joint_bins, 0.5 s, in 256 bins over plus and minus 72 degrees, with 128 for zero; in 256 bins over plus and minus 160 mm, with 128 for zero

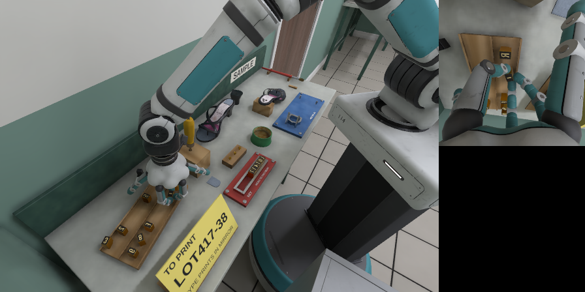R joints 2 47 91 0 42 -97, 646 -20 849, 0 0 -100, -9 100 0, 14, tips 0 -18 146, 109 -35 133, 6 8 146, -10 14 147, -107 -35 134. Torso joints 694. Base. Camera 619 338 1379, -19 -68 -71, -97 23 4

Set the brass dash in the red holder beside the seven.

125 114 138 128 133 172 0 128 128 128 128 128 128 128 128 128 128 128 128 127 128 127 128 128 128 128
